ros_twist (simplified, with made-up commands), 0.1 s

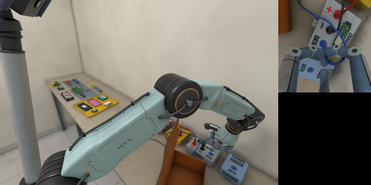R 573 -180 99, 6 27 -96, 100 -5 4, 2, tips 0 -7 132, 9 3 134, -9 4 134. Base. Camera -32 -291 629, 61 67 -43, 74 -67 1

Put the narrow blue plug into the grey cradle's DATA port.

twist: {linear: {x: 0.007, y: -0.008, z: -0.031}, angular: {x: -0.06, y: -0.06, z: 0.00}}
gripper: {position: 0.000}
thumb: {thumb_x: 0.000, thumb_y: 0.000, thumb_z: 0.000}
index: {index_x: 0.000, index_y: 0.000, index_z: 0.000}
middle: {middle_x: 0.000, middle_y: 0.000, middle_z: 0.000}
cmd_vel: {linear: {x: 0.000, y: 0.000}, angular: {z: 0.00}}
